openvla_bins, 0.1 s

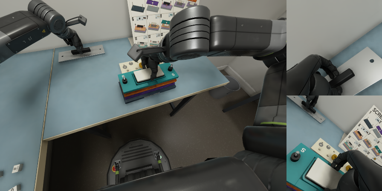R 24 -100 395, -6 48 88, -36 -83 43, 50, tips 15 12 124, 24 78 125, 6 78 125, -10 42 58, -22 41 53. L -362 -265 550, -5 49 87, 36 82 -44, 25, tips 15 -27 125, 24 -66 126, 6 -67 125, -10 -40 66, -22 -39 60. Base. Camera 400, 5 -48 -87

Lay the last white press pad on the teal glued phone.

128 128 129 128 128 128 138 128 128 128 128 128 128 128 128 128 128 128 128 128 128 128 128 128 128 128 128 128 41 128 127 128 128 131 128 128 130 128 128 128 128 128 128 128 128 128 128
